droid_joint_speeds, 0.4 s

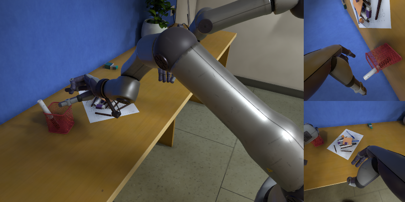R joints -31 49 78 -16 36 56, 585 93 180, -27 46 -84, 94 -6 -34, 45, tips 16 21 136, 25 82 138, 5 82 138, -15 83 134. L joints 4 50 82 34 -43 -125, 734 434 150, 45 86 -24, -88 47 3, 69, tips 17 10 136, 28 -112 138, 6 -38 103, -11 -30 88. Camera -34 653 611, 66 -52 -54, -61 -80 3

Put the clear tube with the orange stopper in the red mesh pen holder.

[0.00, 0.00, 0.00, 0.00, 0.00, 0.00, 0.57, 0.000, 0.000, 0.000, 0.000, 0.000, 0.000, 0.000, 0.000, 0.000, 0.000, 0.000, 0.000, -0.01, 0.00, -0.02, 0.04, 0.01, 0.03, 0.38, 0.000, -0.012, 0.002, -0.001, 0.014, 0.002, 0.000, 0.002, -0.006, 0.000, 0.000, 0.000]
